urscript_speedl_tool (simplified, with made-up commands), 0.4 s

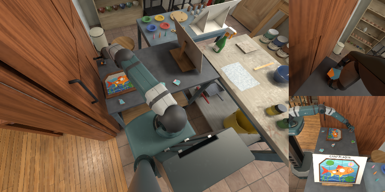R -372 790 721, -24 97 -7, -32 -1 95, 23, tips 15 19 124, 15 72 125, 7 43 69. Base. Camera 806, 0 90 43, 100 0 0

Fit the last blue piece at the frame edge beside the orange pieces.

speedl(in_tool([0.005, 0.000, 0.001, 0.10, -0.65, -0.89]), a=5)
rq_move(233)
set_thumb([0.001, 0.003, -0.002])
set_index([-0.001, -0.004, -0.001])
set_middle([0.000, 0.000, 0.000])
set_base([0.000, 0.000, 0.000])
